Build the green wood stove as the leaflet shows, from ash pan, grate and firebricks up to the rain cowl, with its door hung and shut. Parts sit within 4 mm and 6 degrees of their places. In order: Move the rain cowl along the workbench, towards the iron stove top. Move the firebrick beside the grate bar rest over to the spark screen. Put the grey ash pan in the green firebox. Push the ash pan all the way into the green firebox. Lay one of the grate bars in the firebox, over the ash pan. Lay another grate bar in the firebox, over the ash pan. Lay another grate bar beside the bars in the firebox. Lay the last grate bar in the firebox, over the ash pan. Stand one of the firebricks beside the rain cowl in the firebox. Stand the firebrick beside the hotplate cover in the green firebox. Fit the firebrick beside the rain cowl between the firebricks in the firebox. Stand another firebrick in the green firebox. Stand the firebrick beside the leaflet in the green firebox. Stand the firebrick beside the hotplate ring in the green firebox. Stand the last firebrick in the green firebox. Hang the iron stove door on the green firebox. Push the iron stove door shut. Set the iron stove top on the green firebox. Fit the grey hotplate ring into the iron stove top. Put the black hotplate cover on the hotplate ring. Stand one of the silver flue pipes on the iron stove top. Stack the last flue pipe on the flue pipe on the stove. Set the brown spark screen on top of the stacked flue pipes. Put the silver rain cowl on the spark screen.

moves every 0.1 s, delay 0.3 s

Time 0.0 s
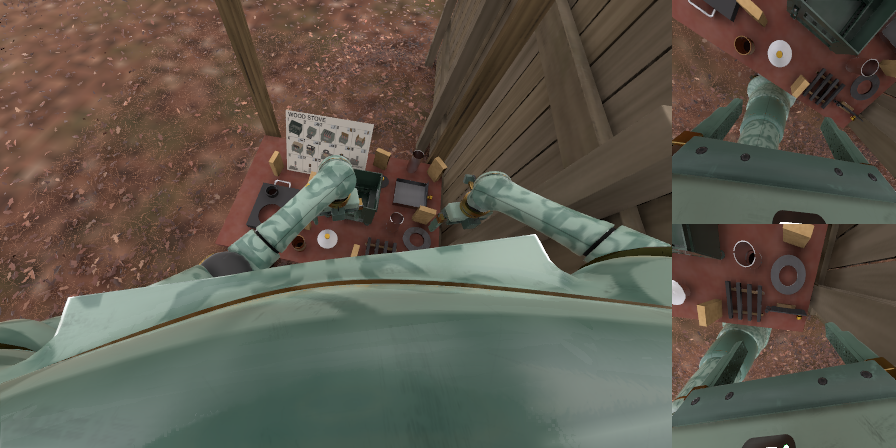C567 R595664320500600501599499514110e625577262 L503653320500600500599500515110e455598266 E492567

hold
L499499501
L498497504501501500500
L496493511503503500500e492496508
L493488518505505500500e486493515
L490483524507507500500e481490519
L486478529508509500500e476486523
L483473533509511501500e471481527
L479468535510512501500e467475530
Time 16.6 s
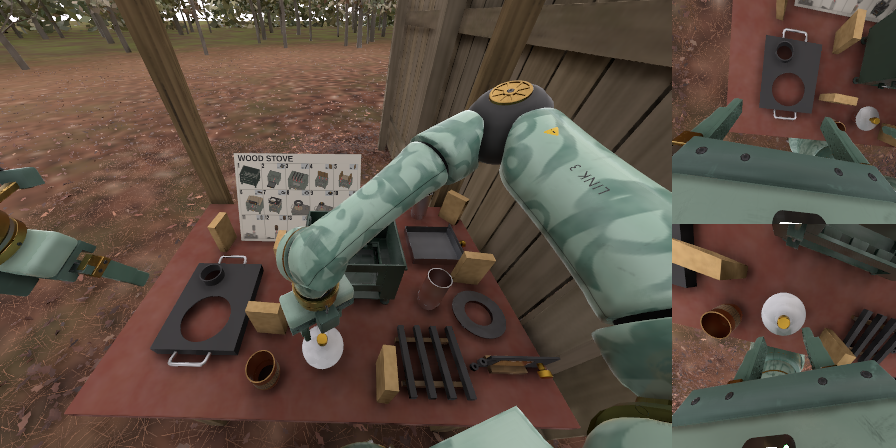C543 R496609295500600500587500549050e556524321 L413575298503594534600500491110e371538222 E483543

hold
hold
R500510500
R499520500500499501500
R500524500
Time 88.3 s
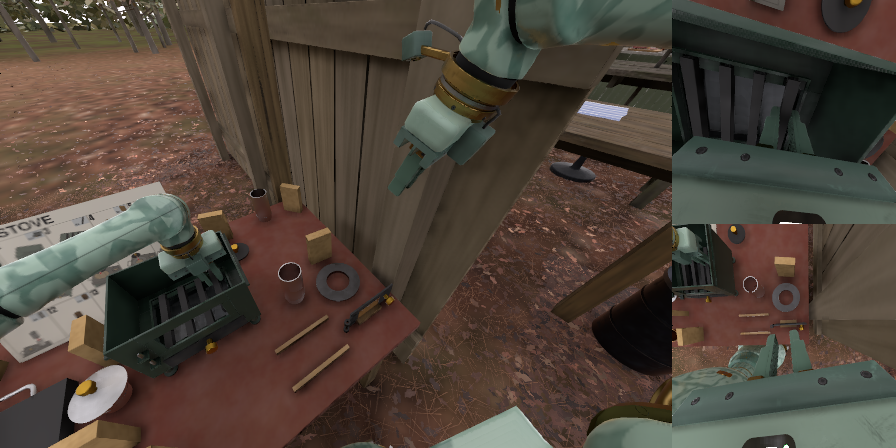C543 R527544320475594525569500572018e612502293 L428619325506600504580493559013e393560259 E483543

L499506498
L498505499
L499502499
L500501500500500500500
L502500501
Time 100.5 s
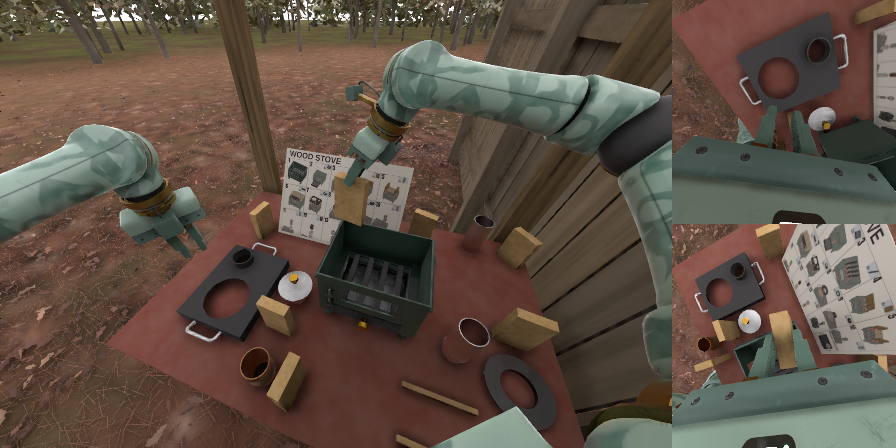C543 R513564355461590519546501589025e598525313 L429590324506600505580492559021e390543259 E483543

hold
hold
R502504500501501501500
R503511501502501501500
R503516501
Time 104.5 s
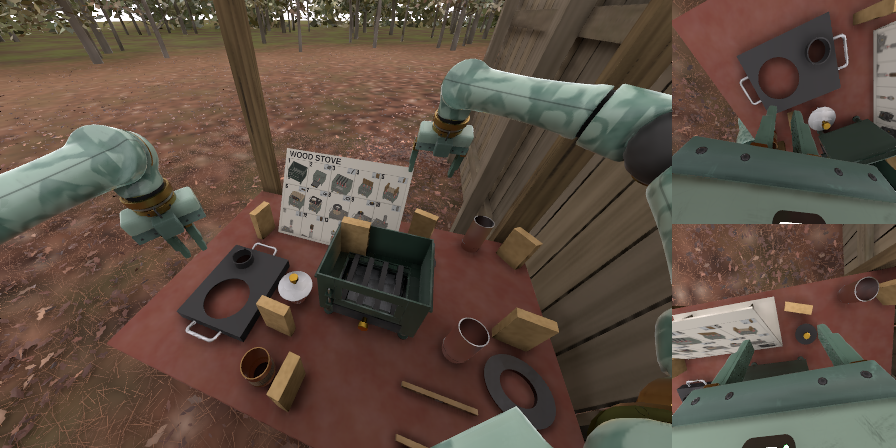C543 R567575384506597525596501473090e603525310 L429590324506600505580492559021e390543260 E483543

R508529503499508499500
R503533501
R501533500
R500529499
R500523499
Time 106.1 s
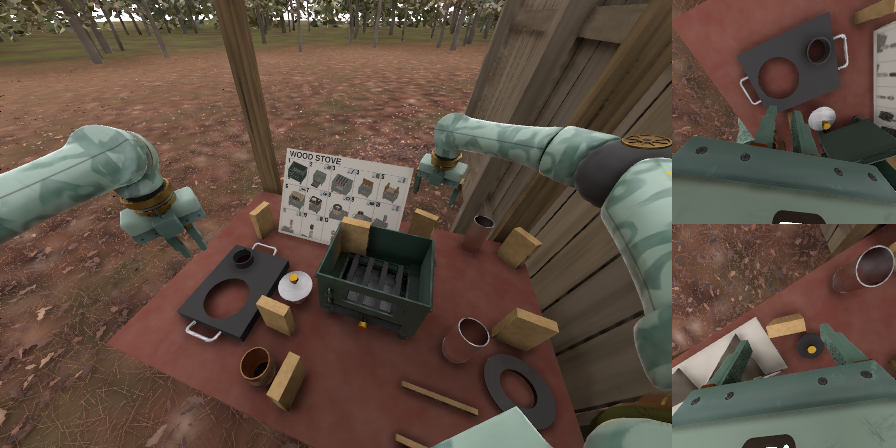C543 R578602390512598518581501441096e598536314 L429590324506600505580492559021e390543260 E483543

R500523499
R500512499
hold
hold
R500499500500500500460
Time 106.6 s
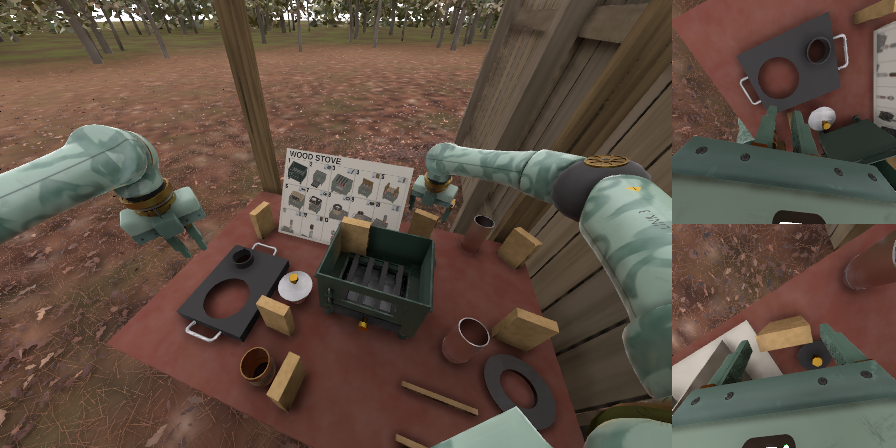C543 R578618390512598518581501441096e595544315 L429590324506600505580492559021e390543260 E483543

R500499500500500500460
R500500499500500500460
R500499499500500500490
R500499499500500501490
R500499499500500501490
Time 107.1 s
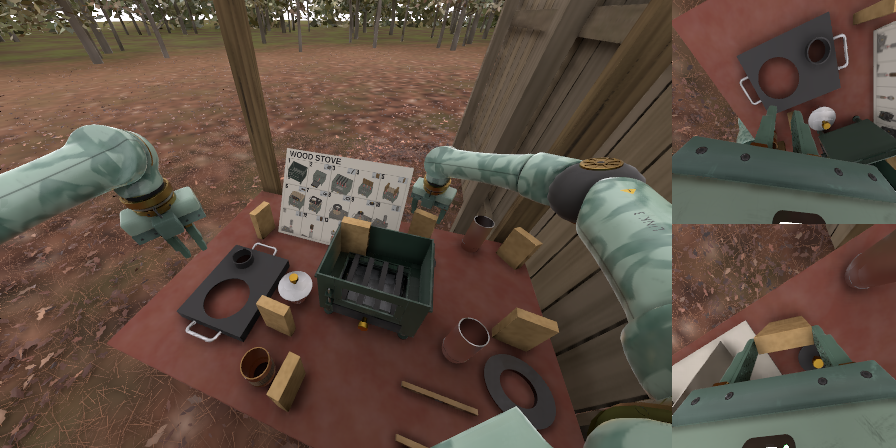C543 R578619390512598518581501441074e595544315 L429590324506600505580492559021e390543260 E483543

hold
hold
hold
hold
R500489500
R500476500
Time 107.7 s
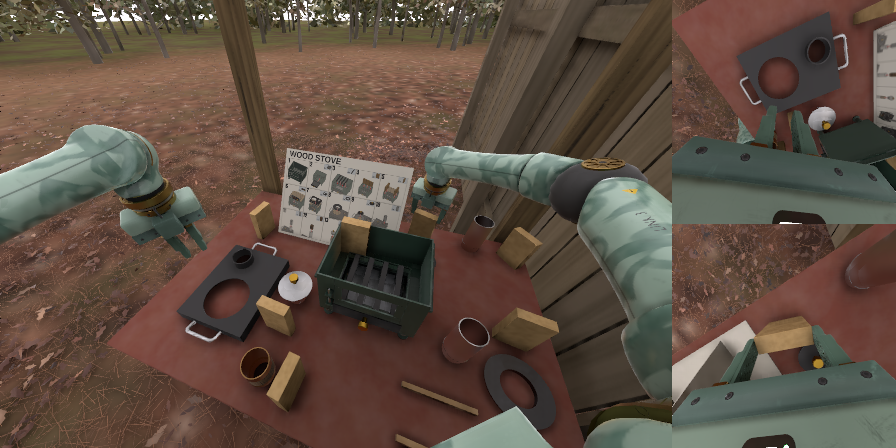C543 R578619390512598518581501441075e595544315 L429590324506600505580492559021e390543260 E483543

R500462500
R499454498
R495449492501499500500e511475495
R491450484501497499500e515474491
R485455473500495500500e518476488
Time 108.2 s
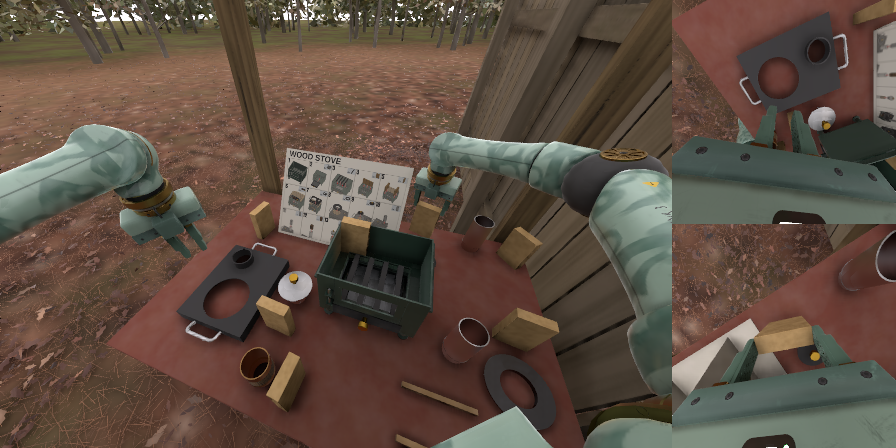C543 R578609390511598518581501441075e597540314 L429590324506600505580492559021e390543260 E483543

R480461465500493500500
R478465462500493500500
R478465461500493500500
R478465461499493500500
R477465461499493500500
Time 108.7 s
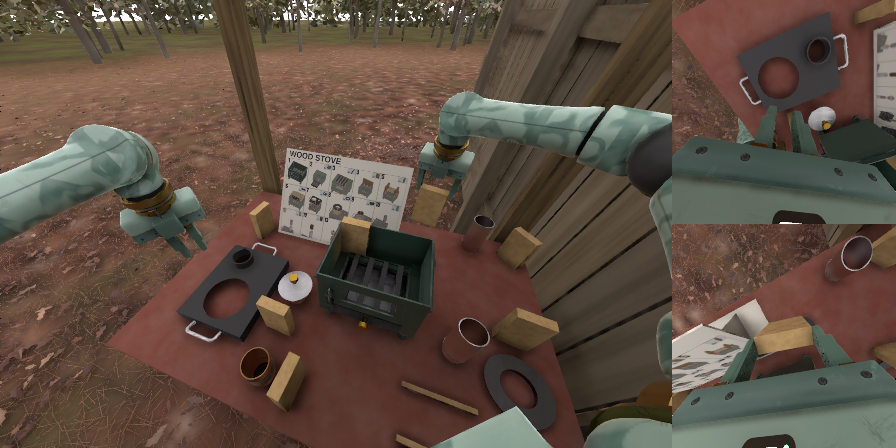C543 R571586378510598519585501448075e606528309 L429590324506600505580492559021e390543260 E483543

R477466461500493500500
R478466461500492500500
R477468461500492500500
R478474463500493500500
R485492474500495500500
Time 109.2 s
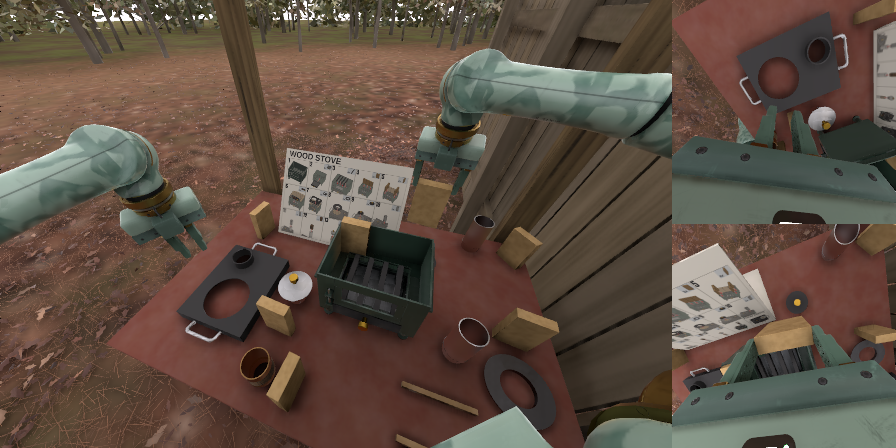C543 R559569357508598520591501459075e612520303 L429590324506600505580492559021e390543260 E483543

R492509487
R498511495
hold
hold
R499498499
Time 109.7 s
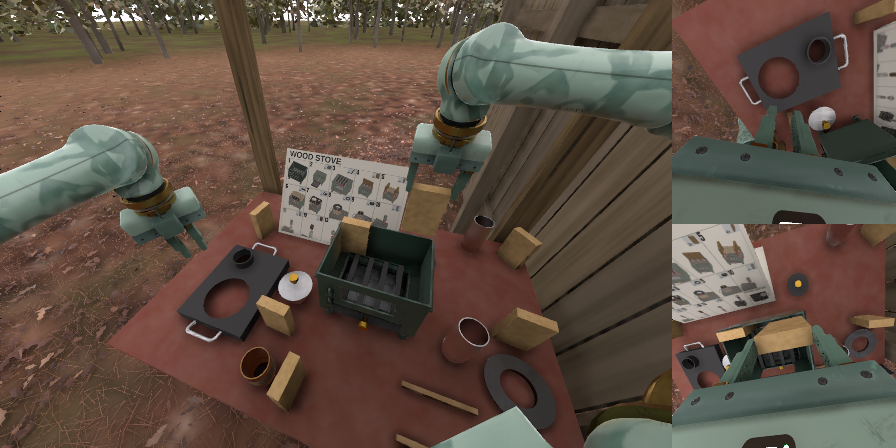C543 R551564344506598521595501468075e613516300 L429590324506600505580492559021e390543260 E483543

hold
R501504499
R501510498500499501500
R501516498
R501519499500500500500
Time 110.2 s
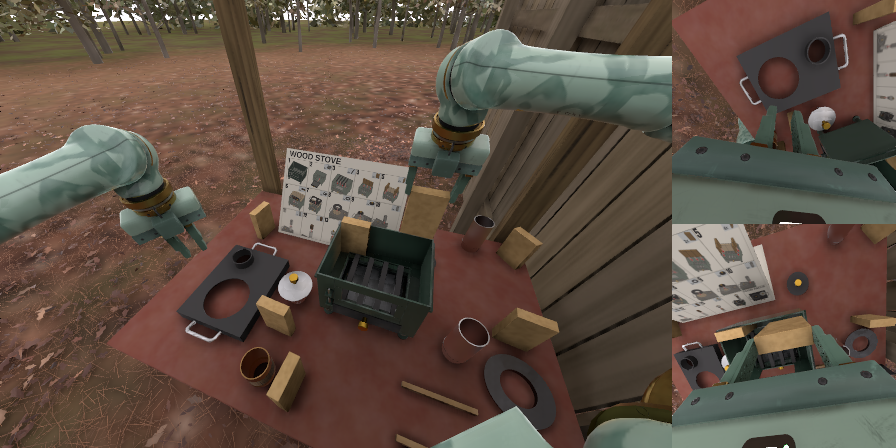C543 R551565344506598521595501468075e613516300 L429590324506600505580492559021e390543260 E483543

R501522499
R501526499500500499500
R502531499
R503534499501500498500
R502530499
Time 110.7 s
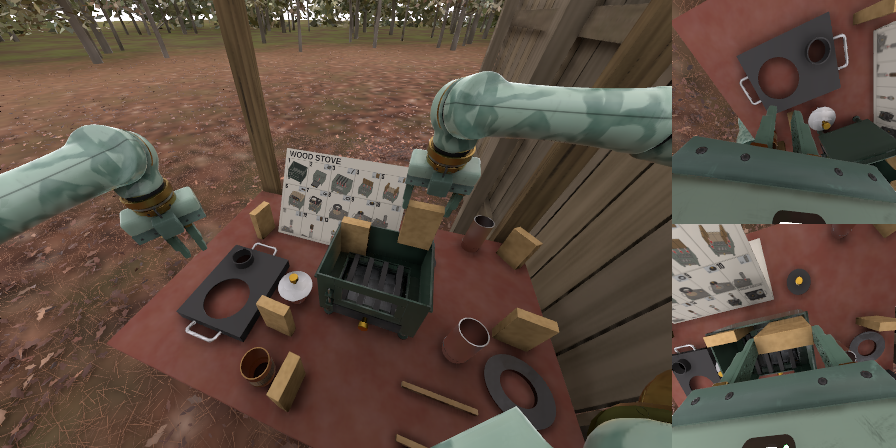C543 R552574344506598521595501468075e614521301 L429590324506600505580492559021e390543260 E483543

R501522499
R501517499
R501515499
R501514499500500500500
R501511499
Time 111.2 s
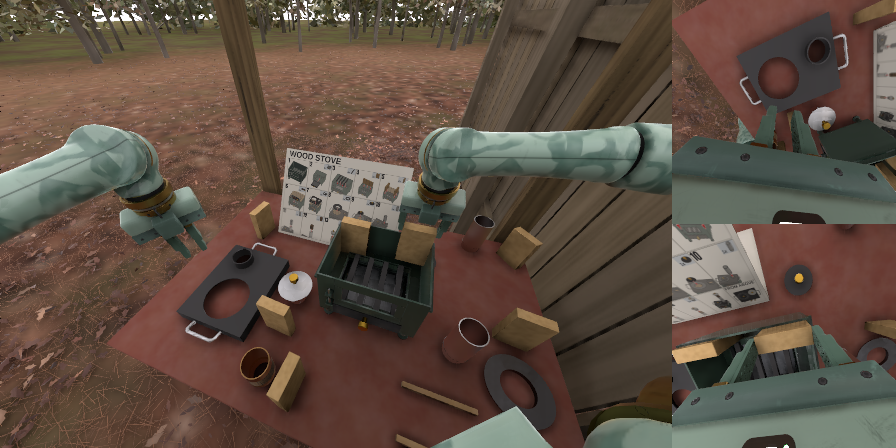C543 R553592344507597521595500468075e614528303 L429590324506600505580492559021e390543260 E483543

R501506499
R500501499500500500500
hold
hold
R500500499500500500514 L496496497502506501500
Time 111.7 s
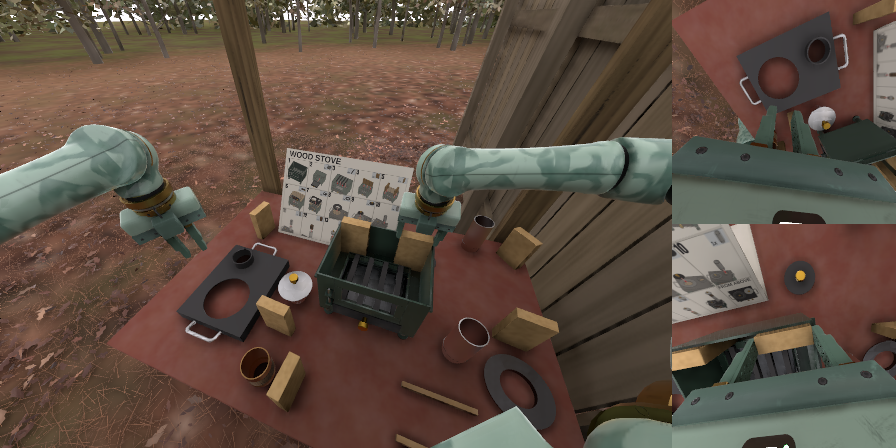C543 R553598344507597522595500468075e614531303 L429590324506600505580492559021e390543260 E483543

R500497499500500500510 L492493494505512502500
R499488499 L488489490508519504500
R496479498500498500495e499487499 L485486488510525505500
R484481494499492500500e492488505 L483484487511528505500
R472489489498486499497e483490512 L482484487511528505500
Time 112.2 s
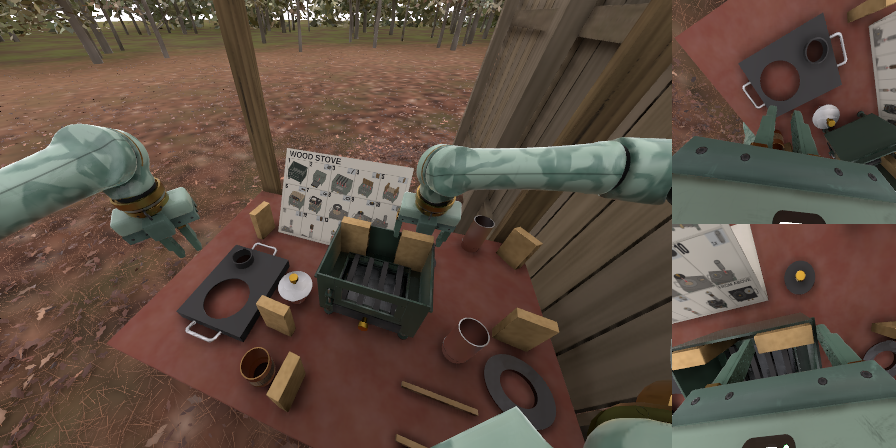C543 R553597344507597522595501468084e614531303 L427588323505599510587491549021e388543257 E483543

R465495487498483499500e480495515 L482486487511527505500
R464496487498482499497e478493515 L484485488511526505500
R466498486497482499500e477496515 L489489489508521504500
R465497486497482499496 L492491493506514503500
R465498486497482499500 L496496497503507501500
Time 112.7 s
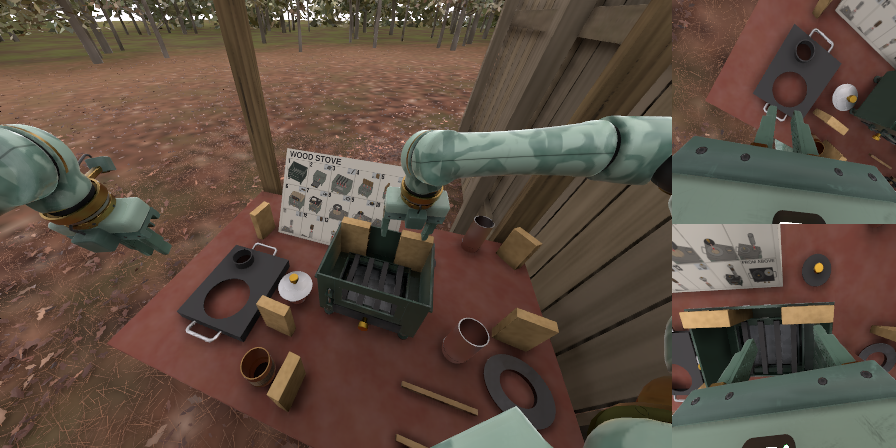C543 R543591341504598521599499485079e609526307 L419581317504596526600495504021e379545244 E483543

R465497487497482499500
R465497487497483499500
R465497486497483500494
R465497486497482500500
R466497486497482499497
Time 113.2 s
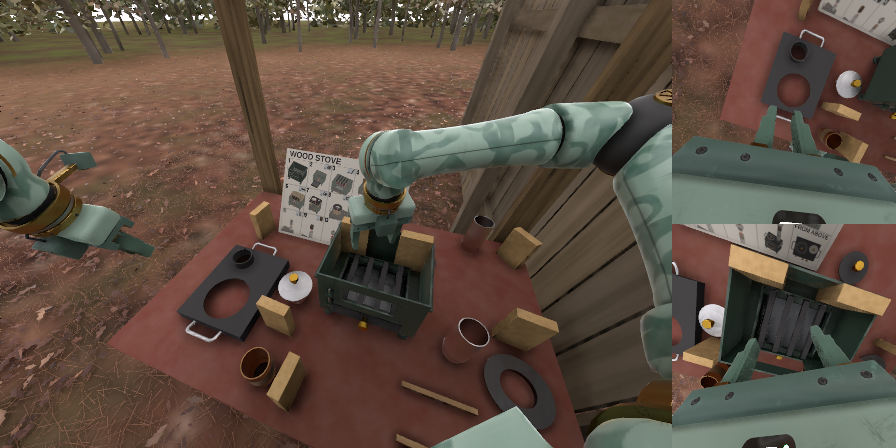C543 R522589333500599516597496522072e594524314 L415577313507594534598500481021e376547236 E483543

R465497486497482499500
R465497486497482500497
R466497486498482500500
R466497486498483499497
R465497486497483499500
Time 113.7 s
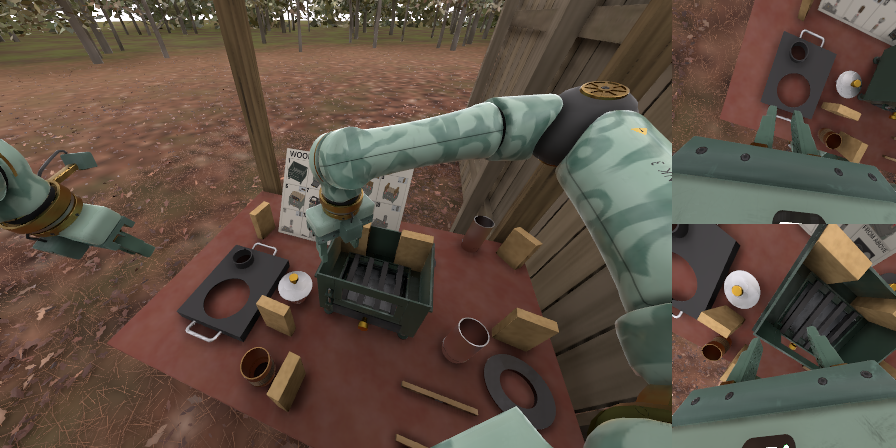C543 R503588325498599510585497553060e578523320 L415577313507594534598500481021e376547236 E483543

R465499486497482500496
R466502486498482500500
R466506486498482499497
R466515486497483499500
R468526487497484500500
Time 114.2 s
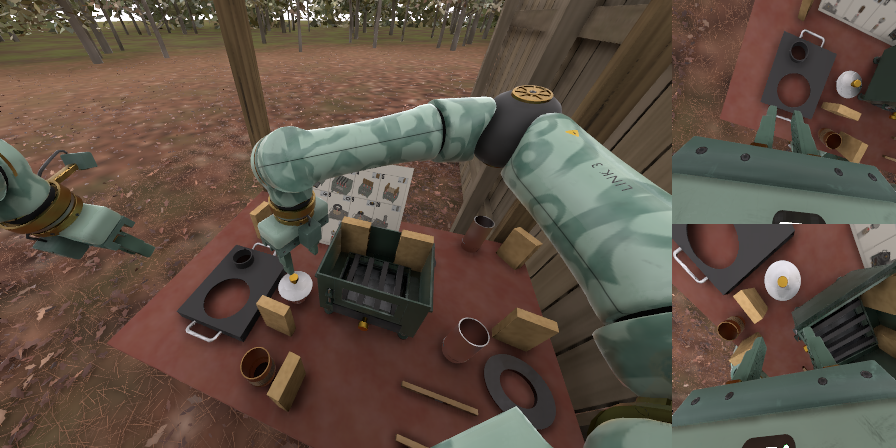C543 R484587317497600504563498578053e559524321 L415577313507594534598500481021e376547236 E483543

R477537490498488500500
R485543493499492500500
R493539496500496501500
R498528499
R501514500
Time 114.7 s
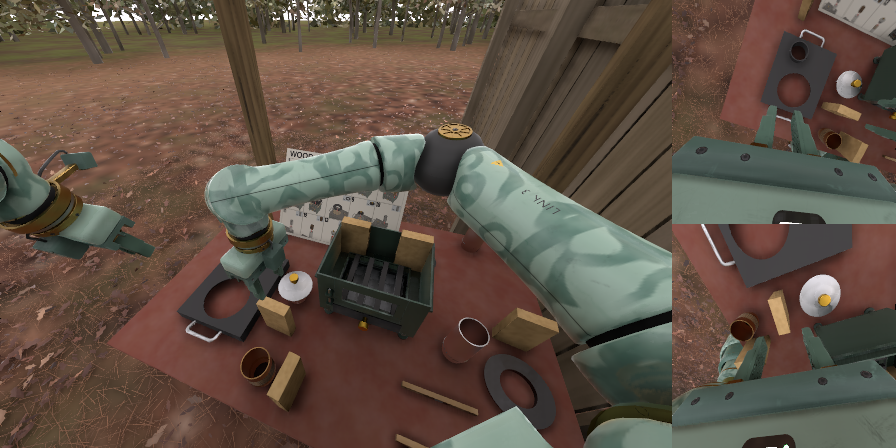C543 R469600311500600499540501592050e542535319 L415577313507594534598500481021e376547236 E483543

R501505500
L500499499
hold
hold
hold
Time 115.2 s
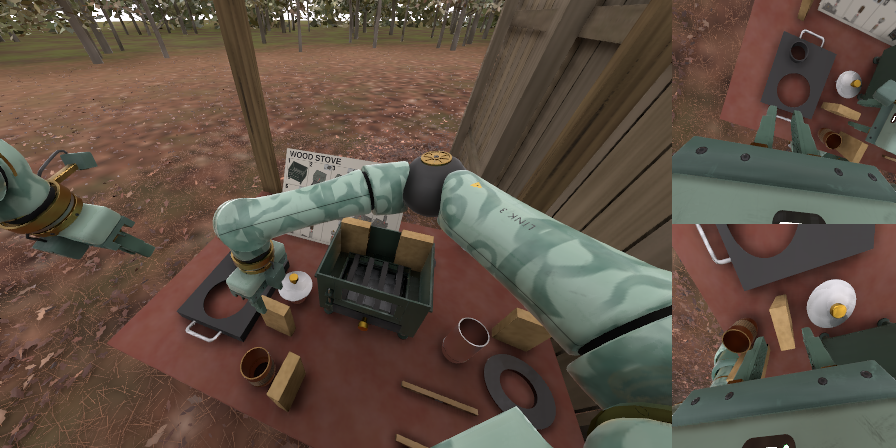C543 R468610311499600499537501593050e539544319 L415577313507594534598500481021e376547236 E483543

R501509498501500499500
R501518498502500499500
R500521498e498517497
R500519499
R500512499
hold
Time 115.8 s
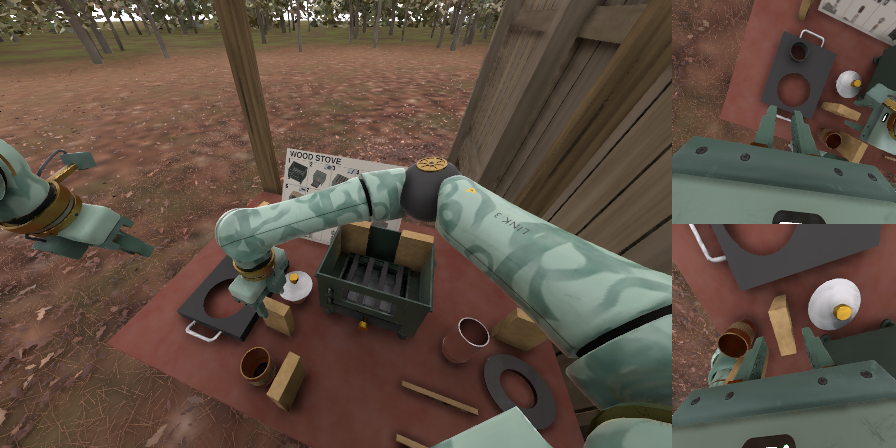C543 R468616310500600501538500593050e539546318 L415577313507594534598500481021e376547236 E483543

hold
R501499500500500500460
R501499500500500500460
R500499500500500500460
R500499499500500500490
